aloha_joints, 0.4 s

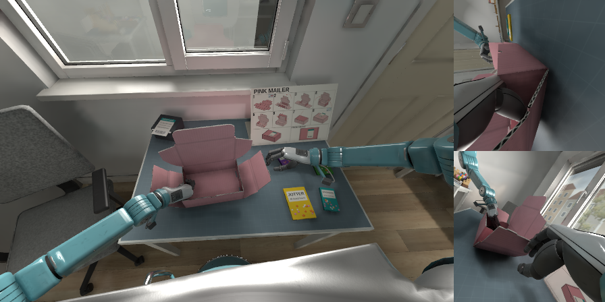R joints 73 55 -122 74 28 48 45, 454 -243 93, 12 56 -82, 46 70 55, 26, tips 15 26 124, 21 67 126, 4 68 125. L joints 22 37 -58 95 20 -16 -45, 459 112 22, 74 0 -67, -1 100 -1, 0, tips 15 -40 124, 22 -51 126, 4 -52 125. Torso joints 326. Base. Camera 134 -11 653, 60 -9 -80, -15 -99 0
[0.383, 0.653, -1.015, 1.666, 0.353, -0.281, -0.791, 0.00, 0.015, -0.040, 0.124, 0.022, -0.051, 0.126, 0.004, -0.052, 0.125, 1.270, 0.962, -2.124, 1.295, 0.482, 0.830, 0.779, 0.27, 0.015, 0.026, 0.124, 0.021, 0.067, 0.126, 0.004, 0.068, 0.125, 0.326, 0.000, 0.000, 0.000]

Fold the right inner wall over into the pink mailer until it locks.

[0.350, 0.637, -0.995, 1.621, 0.305, -0.221, -0.811, 0.00, 0.018, -0.065, 0.113, 0.019, -0.033, 0.117, 0.004, -0.044, 0.121, 1.250, 0.932, -2.111, 1.270, 0.484, 0.833, 0.759, 0.28, 0.015, 0.026, 0.124, 0.021, 0.068, 0.125, 0.004, 0.068, 0.125, 0.325, 0.000, 0.000, 0.000]
